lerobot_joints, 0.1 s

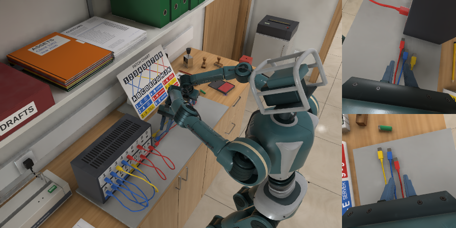R joints 98 7 -118 53 -86 86 122, 607 -151 63, 8 -38 -92, -98 -22 1, 25. L joints 98 -3 -125 46 -76 98 146, 559 124 65, -13 51 -85, 97 23 -1, 25. Torso joints 402. Base. Camera -232 903 1150, 52 -54 -66, -73 -69 0
{"right_j1.pos": 97.9, "right_j2.pos": 6.7, "right_j3.pos": -118.2, "right_j4.pos": 52.8, "right_j5.pos": -86.5, "right_j6.pos": 85.6, "right_j7.pos": 121.5, "right_grip.pos": 22, "left_j1.pos": 97.5, "left_j2.pos": -3.1, "left_j3.pos": -124.5, "left_j4.pos": 45.6, "left_j5.pos": -76.4, "left_j6.pos": 97.9, "left_j7.pos": 145.8, "left_grip.pos": 22, "t1.pos": 402.5, "forward.pos": 0.0, "left.pos": 0.0, "turn_left.pos": 0.0}

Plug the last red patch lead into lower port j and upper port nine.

{"right_j1.pos": 97.7, "right_j2.pos": 6.8, "right_j3.pos": -118.2, "right_j4.pos": 52.9, "right_j5.pos": -86.6, "right_j6.pos": 85.3, "right_j7.pos": 121.6, "right_grip.pos": 22, "left_j1.pos": 97.1, "left_j2.pos": -3.2, "left_j3.pos": -124.4, "left_j4.pos": 45.1, "left_j5.pos": -76.4, "left_j6.pos": 97.5, "left_j7.pos": 145.3, "left_grip.pos": 22, "t1.pos": 402.5, "forward.pos": -0.1, "left.pos": 0.1, "turn_left.pos": 0.0}
